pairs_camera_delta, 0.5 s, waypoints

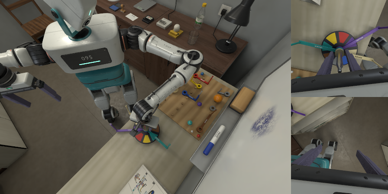R -468 20 594, 5 47 88, -98 19 -5, 128. L 3 169 726, 5 47 88, -94 -29 20, 43. Base. Camera 785, -5 -47 -88

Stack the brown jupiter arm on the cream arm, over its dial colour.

R: position x=+0 y=+0 z=+0 | L: position x=-3 y=-60 z=-98 rotation rx=+1.9 ry=-5.0 rz=-10.3 | base forward=+0 left=+0 turn_left=+0.0
